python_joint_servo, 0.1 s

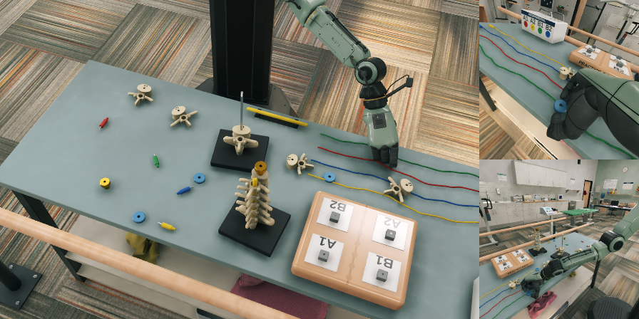R joints -52 35 40 -26 -37 68, 563 567 -2, 0 35 -94, 100 9 3, 25, tips 23 25 128, 22 85 130, 8 53 90, -14 48 79. Torso joints 702. Base. Camera 1452 271 1097, -58 -10 -81, -18 98 1
arm.servo_j([-0.900, 0.612, 0.698, -0.449, -0.645, 1.192])
arm.gripper.move(0.025)
arm.move_thumb(0.023, 0.025, 0.128)
arm.move_index(0.022, 0.085, 0.130)
arm.move_middle(0.008, 0.053, 0.090)
arm.move_ring(-0.014, 0.048, 0.079)
torso.move(0.702)
base.move(0.000, 0.000, 0.000)

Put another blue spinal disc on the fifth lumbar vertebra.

arm.servo_j([-0.900, 0.615, 0.685, -0.462, -0.636, 1.203])
arm.gripper.move(0.019)
arm.move_thumb(0.023, 0.030, 0.128)
arm.move_index(0.023, 0.080, 0.130)
